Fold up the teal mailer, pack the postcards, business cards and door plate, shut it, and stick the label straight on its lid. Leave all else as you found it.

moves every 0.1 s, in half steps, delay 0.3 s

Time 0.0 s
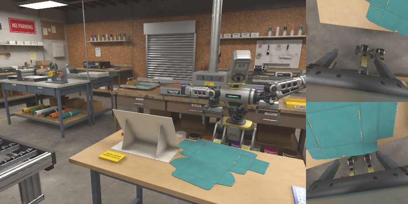C513 R603621591500600500416500555110e567573653 L689611583500600500416500554110e759546597

hold
R500494500 L500494500
R500482500e500482500 L500482500e500482500
R500464500e500464500 L500464500e500464500
R500454500e500456500 L500454500e500456500
R500450500e500454500 L500450500e499456502
R500454500e500456500 L500454500e499458502
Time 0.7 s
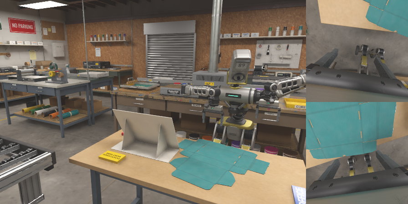C513 R603618591500600500416500555110e567572653 L689608583500600500416500555110e759544597

R500462500e500462500 L500464500e500460500
R500476500e498470499 L500476500e499466496
Re498486501
hold
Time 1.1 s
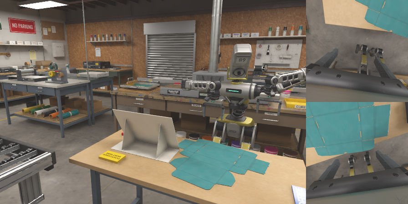C513 R603607591500600500416500555110e567562653 L689597583500600500416500555110e759535597

hold
hold
hold
hold
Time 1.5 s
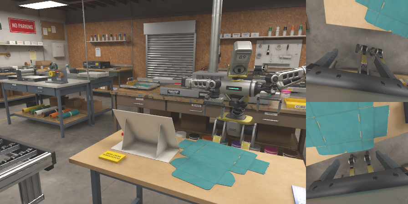C513 R603606591500600500416500555110e567558653 L689596583500600500416500554110e759530597

R500500500 L502500499
L505500497499498502500
L508498494499494502500
L511496493499492504500e514506510
L512496489500490506500e519508514
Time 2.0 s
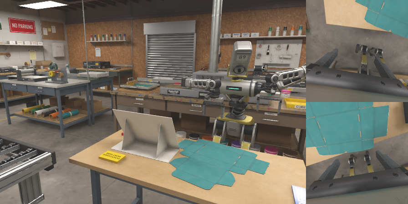C513 R603605591500600500416500555110e567558653 L689595583500600500416500554110e759530597

L516498488500490506500e523514513
L517498486500488506500e526520512
L518498489500486508500e528526512
L518500489501486511500e533532516
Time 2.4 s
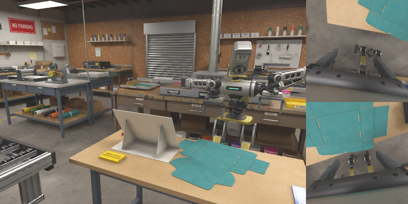C513 R603605591500600500416500555110e567558653 L691595581497600500413497550110e763532599

L518502489503486511500e530536513
L514504488503486511500e526540510
L509506490503488511500e524544505
L506508493504490514500e522550504
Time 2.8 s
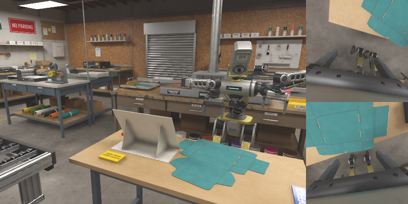C513 R603605591500600500416500555110e567558653 L695595578490599499409491541110e769538602

L502510494506490514500e518552501
L495512496506494514500e512554495
L488514498506496514500e505558489
L481514501507500512500e497558480
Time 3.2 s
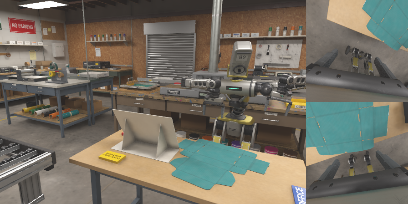C513 R603605591500600500416500555110e567558653 L697596576480598501407481532110e775549603

L472512502507502512500e493554475
L465512504507504511500
L460508507506508508500e479548467
Re502496501 L457508510502512507500e473536465
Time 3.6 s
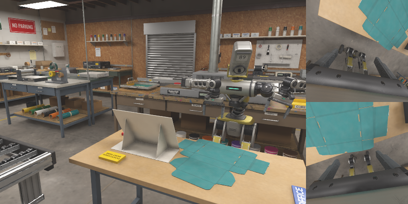C513 R603605591500600500416500555110e567558653 L695599576469595505409469527110e776561601

L455504510501514504500e470528462
L450500512499514504500e459520456
L452500513498514501500e460512461
L457498512494516498500e454506459
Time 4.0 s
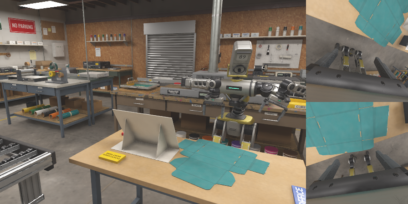C513 R603605591500600500416500555110e567557653 L687601577463592511413462531110e772571594

L459496513493516496500e453496461
L461494511492516493500e456488464
L466494511490516493500e457480468
Re500498500 L468496509488514490500e458474473
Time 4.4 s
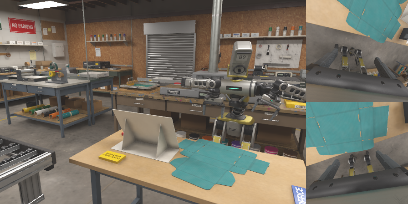C513 R603605591500600500416500555110e567558653 L676601580464592513417462542110e763575585

Re500500500 L473494507488512490500e459470475
L478494504488510490500e466470481
L482494503488508490500e469472485
L487494502486506492500e472468490
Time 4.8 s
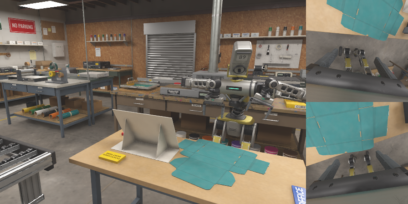C513 R603605591500600500416500555110e567557653 L668600582472595510421471554110e752570577

L490494499488506492500e475470493
L492494500490506493500e479476494
L492496498492504493500e483480495
L494496498491502495500e486480498
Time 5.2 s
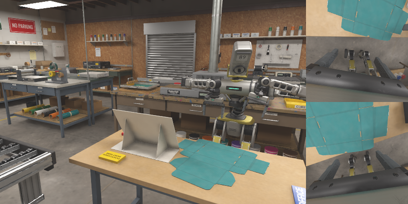C513 R603605591500600500416500555110e567557653 L664599583479598502423483561110e745564574

L496496499493502496500
hold
hold
hold
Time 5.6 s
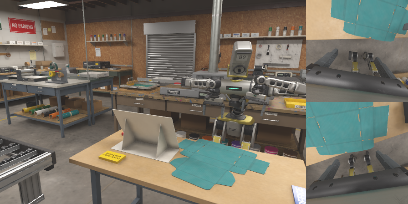C513 R603606591500600500416500555110e567557653 L663597582484599495424491565110e741559573

B505500504
B518500513
B533501524
B545501533
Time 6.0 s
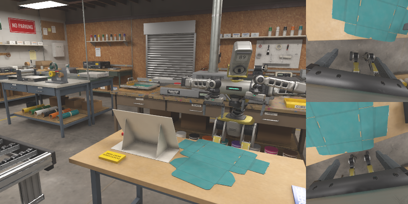C513 R603605591500600500416500555110e567557653 L662597582485599494425493565110e740558573

R501502496 L501502496 B551502537
B549502535
B540501529
B526500519
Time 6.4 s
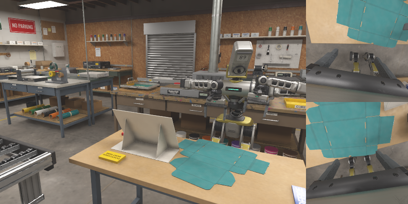C513 R602605576500600500413500549110e562557635 L662597571486599493420493560110e740558566

R499498504 L499498504
hold
hold
hold
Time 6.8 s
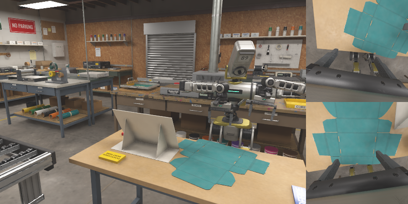C513 R603606553500600500409500541110e558557610 L663597554487599492415493553110e742558557

hold
hold
R497504503500500500460 L497506497500500500460
R476528518500504500460 L479534481501502496460
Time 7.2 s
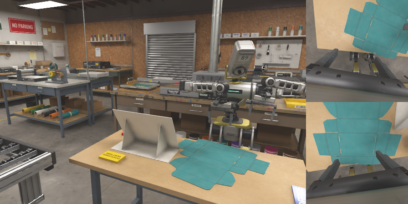C513 R603605554500600500409500541110e558557610 L664597555486599492415493553110e742558557

R453556532500510500460 L458562465504504495460
R442568539500512500473 L447576459504506495476
R442566541500512500500 L450578458502506494500
R444564540500512500500 L450578458502504494500
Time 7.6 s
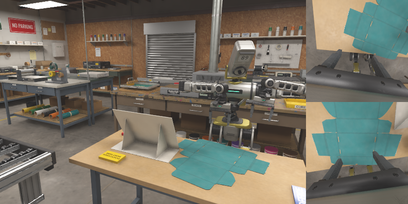C513 R601608556500600500409500542077e556559612 L662600553488599492416493553074e739559556

R444566540500512500500 L448576457502504494500
R444566540500512500500 L448576457502506494500
R444566540500512500500 L450578458502506494500e433524488
R447566538500510500500 L452578459502506494500e431528492
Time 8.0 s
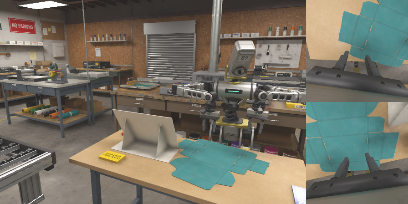C513 R588623564500600500414500550050e545566622 L650617544492600496418496556050e727566550

R452566534502510501500 L454576459502504494500
R463566526502508501500 L462576466501504496500
R473566519500506500500 L472576475501504498500
R484558512 L484568485501502498500
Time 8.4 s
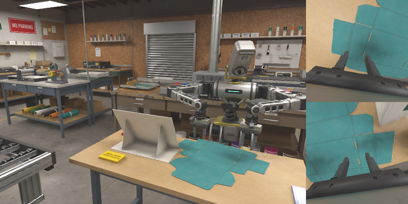C513 R576638573500600499418500558050e538573634 L639635534497600498420499560050e712572547

R492550506 L490558493
R498542501 L497546497
R500534500 L501536498
R502518501 L501520498
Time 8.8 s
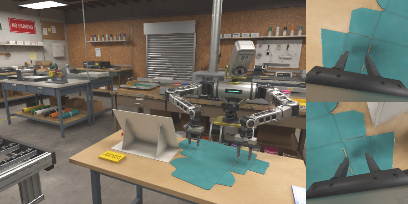C513 R570652578500600500421500561050e536579639 L633651529500600500421500562050e701581548

R502514499 L502512499
R514514489 L515512492500498500500
R526514476501496498500 L531512486500496500500
R533514468500492500500e521504458 L545512482501492498500
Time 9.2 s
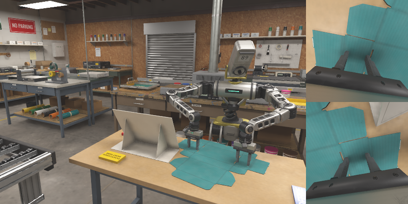C513 R569657578499600499421500561050e536581638 L633657528500600500421500562050e699584549

R532514464500490500500 L549512483502490499500
R527514464501490498500 L550512488502488499500
R525514464500488500500 L550512492501486498500
R524514461500486500500 L548512493501486498500
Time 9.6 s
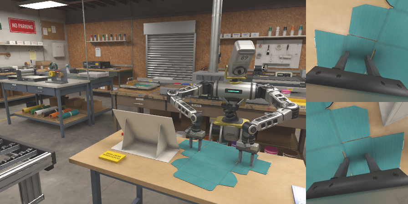C513 R573657574499600500419500559049e539581633 L637657527499600499420500560050e703584548

R522514461500486500500 L547512497502486499500
R520514462500486500500 L546512499502484499500
R520514462500484500500 L544512501501484498500
R517514463500484500500 L541512502501486498500
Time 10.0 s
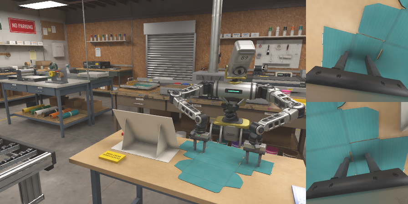C513 R578657566500600500414500552050e543582626 L646657525499600499415500552050e712583548

R516514467500488500500 L537512503502486499500
R511514478500492500500 L525512501
L515512500
hold
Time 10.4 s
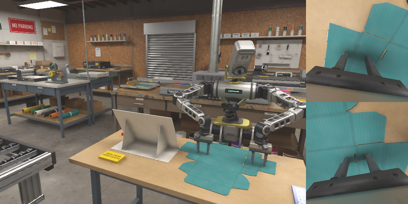C513 R582657559500600500409500542050e548583619 L654657525499600499410500543050e719583549

hold
R512514493 L520512497
R522514488500498500500 L530512497501498498500
R529514486 L535512496502496499500
